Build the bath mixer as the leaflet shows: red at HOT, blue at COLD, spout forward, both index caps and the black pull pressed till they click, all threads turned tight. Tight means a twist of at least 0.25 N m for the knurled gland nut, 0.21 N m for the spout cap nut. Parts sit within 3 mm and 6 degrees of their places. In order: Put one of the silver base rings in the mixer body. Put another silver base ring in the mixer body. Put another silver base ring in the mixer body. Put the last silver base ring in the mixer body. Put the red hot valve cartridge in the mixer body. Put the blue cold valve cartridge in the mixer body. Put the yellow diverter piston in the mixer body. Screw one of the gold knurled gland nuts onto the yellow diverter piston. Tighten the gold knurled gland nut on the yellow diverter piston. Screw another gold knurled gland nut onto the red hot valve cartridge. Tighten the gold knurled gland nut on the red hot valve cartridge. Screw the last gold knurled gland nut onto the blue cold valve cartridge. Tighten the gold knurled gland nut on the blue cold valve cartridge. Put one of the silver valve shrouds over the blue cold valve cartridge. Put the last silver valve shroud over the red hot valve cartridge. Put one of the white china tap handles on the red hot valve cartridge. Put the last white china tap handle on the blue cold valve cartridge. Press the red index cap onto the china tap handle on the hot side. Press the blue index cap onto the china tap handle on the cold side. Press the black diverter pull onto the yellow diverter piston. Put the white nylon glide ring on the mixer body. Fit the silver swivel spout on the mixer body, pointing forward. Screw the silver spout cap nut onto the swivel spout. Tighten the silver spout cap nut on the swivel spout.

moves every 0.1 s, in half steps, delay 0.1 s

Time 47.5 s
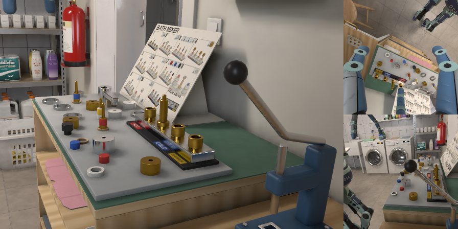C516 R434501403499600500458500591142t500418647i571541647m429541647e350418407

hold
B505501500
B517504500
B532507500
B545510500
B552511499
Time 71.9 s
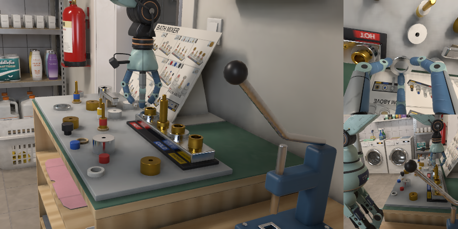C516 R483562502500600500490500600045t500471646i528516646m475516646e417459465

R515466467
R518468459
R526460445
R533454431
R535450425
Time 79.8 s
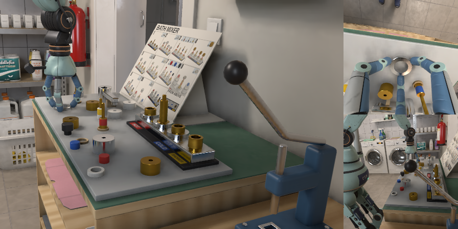C516 R421573516500600500490500600050t500468648i529517647m471517647e392441474

Rt500510496i488493496m512493496
Rt500514494i482490493m518490493
Rt500515494
Rt500514495
R502498500
R510478494
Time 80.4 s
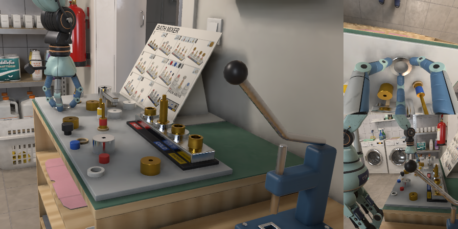C516 R421574516500600500490500600045t500470646i527515646m473515646e392441474

R519458485
R541450464
R562454445
R571458437
R573460437
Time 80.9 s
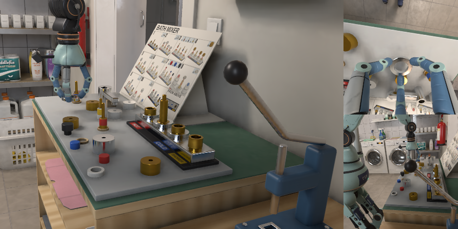C516 R431563507500600501490499600045t500470646i527516646m473515646e392436466

R573460437
R573462435
R575466435
R575474435
R579478433
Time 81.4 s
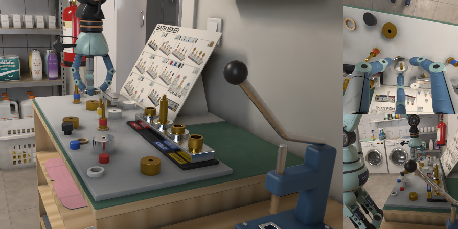C516 R451553489500600501490499600045t500470646i527516646m473515646e396433455

R577480433
R577482433498500498500
R577482433
R577484433
R577484433
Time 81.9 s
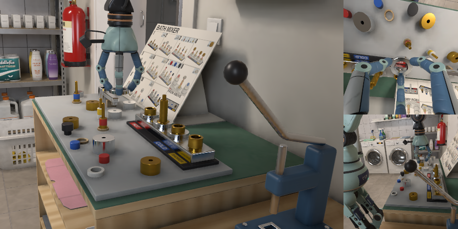C516 R472548471500600501490499600045t500470646i527516646m473515646e404436447

R573484437
R562486445
R546494460
R535504471
R542514462
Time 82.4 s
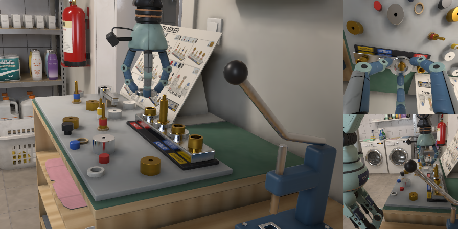C516 R489545456500600501490499600045t500470646i527516646m473515646e413442441

R558526450
R570532439
R573532435
R573532437
R572532439
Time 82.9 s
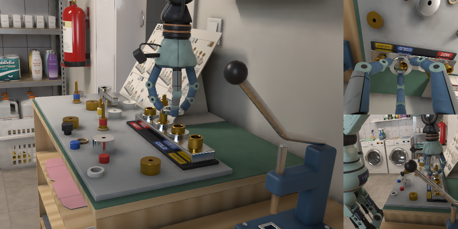C516 R506552441499600501490499600045t500470646i527516646m473515646e424454436

R558528452t500513496i484490494m517492494
R537520468
R517510485
hold
hold
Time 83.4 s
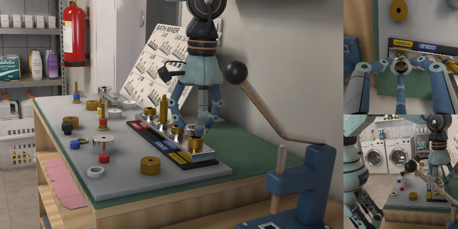C516 R516558431500600501490499600045t500471646i527516646m474516646e433469430

hold
R500508498
R500516498
R500520498
R500520500
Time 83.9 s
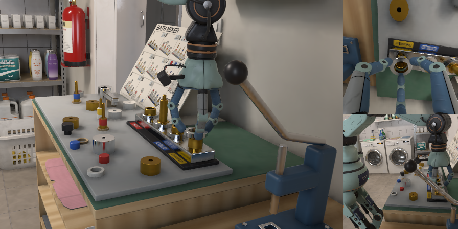C516 R516560431500600500490500600045t500471646i527516646m474516646e434470430

R500528500
R500532500
R500524500
hold
hold
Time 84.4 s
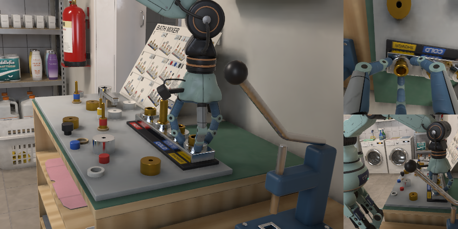C516 R516566431500600500490500600045t500471646i527515646m474516646e435473430

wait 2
Rt500506498i491495497m509495497
Rt500499500i499500500m501500500
Rt500498500i502501500m498501500
Rt500496500i504502500m497502500
Rt500496500i504502500m497502500
hold
Ri503502500
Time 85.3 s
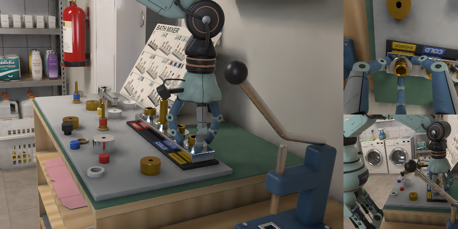C516 R516566431500600500490500600054t500465646i531517646m470518646e435473430

hold
Rt500499500
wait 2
R500472500
R494446504t500505500i496498501m505497500
R475442517t500512500i491495501m510494500
R453456534i490494500m510494500
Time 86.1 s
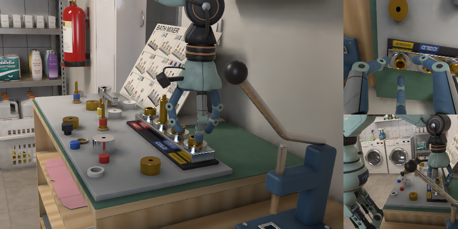C516 R515559432500600500490500600052t500467646i531518647m471517647e434470430

R434468549t500512500i489494500m510494500
R422478557t500505500i489494500m506496500
R414480562t500505500i495497500m504497500
R416482561t500504500i495497500m504497500
R414484562t500505498i495497497m506496497
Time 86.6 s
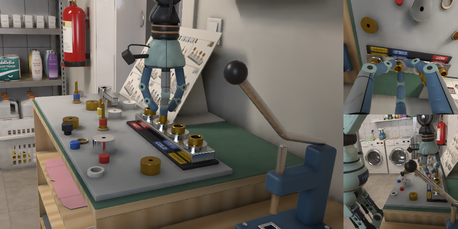C516 R496552446501600500490500600024t500480647i517510647m483510647e421450437

R414488562t500502500i498499500m502499500
R416496561t500504498i494496497m506497497
R416504559t500498501i501501501m498501501
R416506561t500499501i501501501m499501501
R420506559
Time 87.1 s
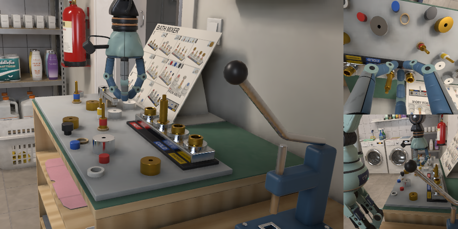C516 R472550463501600500490500600015t500484646i513508645m487508645e406436443

R436508547
R453510532
R475506517
hold
hold
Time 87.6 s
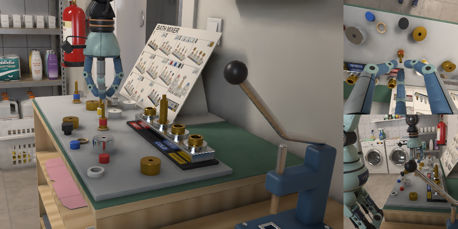C516 R459552473501600500490500600018t500483647i515509647m486509647e399432447

hold
R502518500
R502534500
R500540500
R500540500t500505500i496497500m504497500
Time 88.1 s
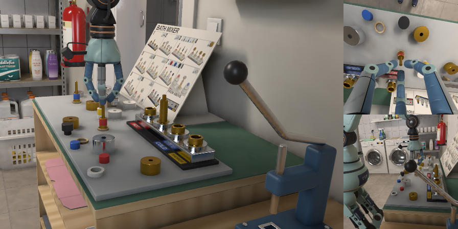C516 R460557473500600500490500600018t500483647i515509647m486509647e401434448

R498538500
R500530500t500505500i495497500m504497500
R500516500t500505500i495497500m505497500
Rt500505500i495497500
Rt500501500i495497500m505497500
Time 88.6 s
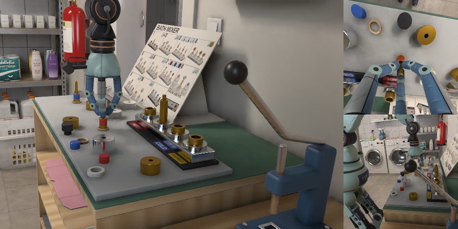C516 R460564473500600500490500600006t500489647i510505647m490505647e405438450

Rt500504498i495497497m505497497
Rt500509495i489494493m511494493
Rt500514492i484491488m516491488
Ri483491488
Ri484491489
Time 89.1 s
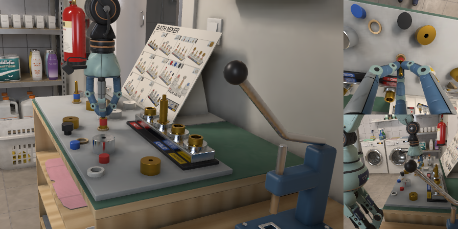C516 R460564473500600500490500600003t500491647i508505647m492504646e405438450

hold
hold
R512474504
R528450509
R555446520
R577452529
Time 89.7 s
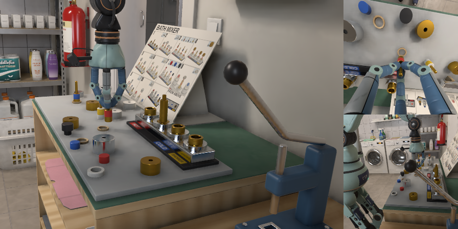C516 R464557474500600500490500600003t500491646i508505647m492504646e404436449

R587458532
R581462529
R561474522
R543488516
R537500515
